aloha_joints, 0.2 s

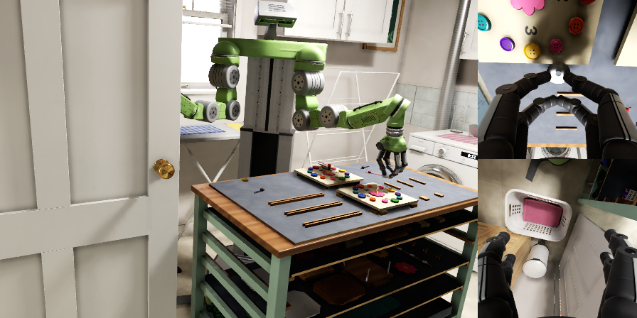R joints 20 -14 94 37 73 -163 -7, 477 -338 80, 0 0 -100, 49 87 0, 126, tips 18 -74 147, 18 74 147, -18 74 147, -18 -74 147. L joints 46 7 87 19 53 -149 57, 389 568 91, -10 9 -99, -70 -71 1, 16, tips 18 15 147, 18 -16 147, -18 -6 142, -18 6 142. Torso joints 690. Base. Camera 1946 340 522, -94 -22 -27, -25 97 6
[0.810, 0.120, 1.513, 0.340, 0.921, -2.597, 0.991, 0.12, 0.018, 0.015, 0.147, 0.018, -0.016, 0.147, -0.018, -0.006, 0.142, -0.018, 0.006, 0.142, 0.344, -0.236, 1.642, 0.654, 1.275, -2.838, -0.126, 1.00, 0.018, -0.074, 0.147, 0.018, 0.074, 0.147, -0.018, 0.074, 0.147, -0.018, -0.074, 0.147, 0.690, 0.000, 0.000, 0.000]

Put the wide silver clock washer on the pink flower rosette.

[0.697, 0.279, 1.419, 0.246, 0.891, -2.549, 1.071, 0.01, 0.018, 0.001, 0.140, 0.018, 0.004, 0.138, -0.018, 0.002, 0.138, -0.018, -0.002, 0.138, 0.345, -0.237, 1.643, 0.653, 1.276, -2.839, -0.126, 1.00, 0.018, -0.074, 0.147, 0.018, 0.074, 0.147, -0.018, 0.074, 0.147, -0.018, -0.074, 0.147, 0.690, 0.000, 0.000, 0.000]
